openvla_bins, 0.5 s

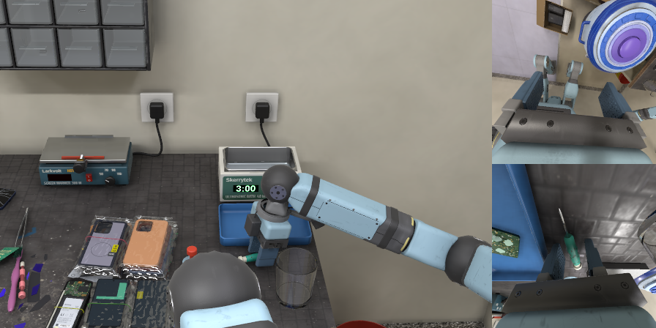R 33 188 1367, -20 86 47, 33 51 -79, 36. L -32 256 620, -3 85 53, -7 -53 85, 94. Camera 1657, 3 -85 -53

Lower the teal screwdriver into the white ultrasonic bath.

128 128 128 128 128 128 24 128 128 128 128 128 128 255
